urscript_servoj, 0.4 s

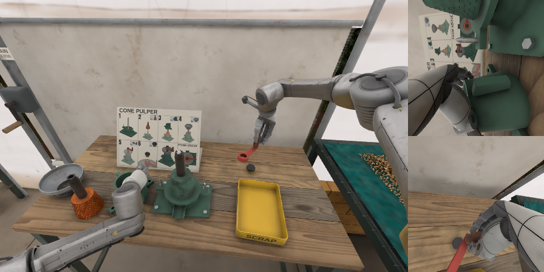R joints 90 53 -110 53 -76 63 -114, 758 -351 1042, -23 27 -93, 60 -71 -36, 19, tips 16 33 134, 25 68 135, 6 68 135, -11 63 132. L joints 36 40 -64 104 -13 -75 27, 677 214 936, 46 63 -63, -82 57 -3, 104, tips 7 23 126, 25 -126 126, 7 -125 128, -11 -126 124. Torso joints 823. Base. Head -9 36. Camera 144 -14 1538, 80 -12 -58, -15 -99 0
servoj([1.5779, 0.9274, -1.9161, 0.9181, -1.3183, 1.1017, -1.9959]) # right
rq_move(208) # right
set_thumb([0.016, 0.033, 0.134]) # right
set_index([0.025, 0.068, 0.135]) # right
set_middle([0.006, 0.068, 0.135]) # right
set_ring([-0.011, 0.063, 0.132]) # right
servoj([0.6249, 0.6900, -1.1151, 1.8151, -0.2267, -1.3037, 0.4649]) # left
rq_move(0) # left
set_thumb([0.007, 0.023, 0.126]) # left
set_index([0.025, -0.126, 0.126]) # left
set_middle([0.007, -0.125, 0.128]) # left
set_ring([-0.011, -0.126, 0.124]) # left
set_torso([0.823])
set_base([0.000, 0.000, 0.0000])
set_head([-0.1518, 0.6197])

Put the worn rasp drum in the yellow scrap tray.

servoj([1.5785, 0.9284, -1.9145, 0.9168, -1.3150, 1.1052, -1.9995]) # right
rq_move(244) # right
set_thumb([0.015, 0.049, 0.129]) # right
set_index([0.023, 0.057, 0.133]) # right
set_middle([0.007, 0.063, 0.133]) # right
servoj([0.6618, 0.6503, -1.1299, 1.9544, -0.2099, -1.4849, 0.4191]) # left
set_thumb([0.007, 0.022, 0.126]) # left
set_index([0.025, -0.125, 0.127]) # left
set_base([0.000, 0.000, -0.0003])
